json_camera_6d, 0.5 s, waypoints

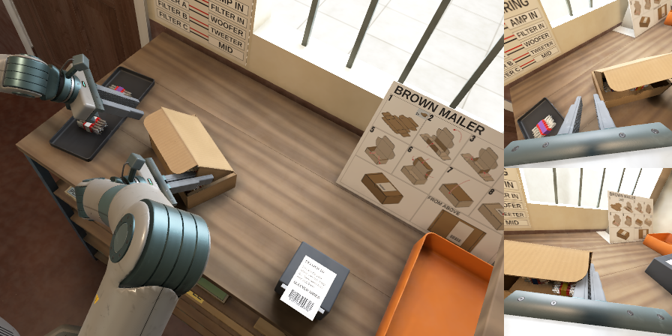R -109 23 931, 74 -14 66, 52 75 -42, 2. L -291 -147 982, 58 12 81, 42 80 -43, 28. Base. Camera 888, 10 -55 -83
{"right": {"position": [-0.109, 0.023, 0.931], "rotation": [0.431, -0.652, -0.624, 0.518, 0.745, -0.420], "gripper": 0.002}, "left": {"position": [-0.291, -0.147, 0.982], "rotation": [0.697, -0.588, -0.411, 0.423, 0.799, -0.428], "gripper": 0.028}, "base": [0.000, 0.000, 0.000]}

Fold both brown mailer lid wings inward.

{"right": {"position": [-0.108, 0.023, 0.933], "rotation": [0.443, -0.653, -0.615, 0.516, 0.746, -0.421], "gripper": 0.000}, "left": {"position": [-0.258, -0.195, 0.921], "rotation": [0.917, -0.022, -0.399, -0.180, 0.869, -0.460], "gripper": 0.050}, "base": [0.000, 0.000, 0.000]}
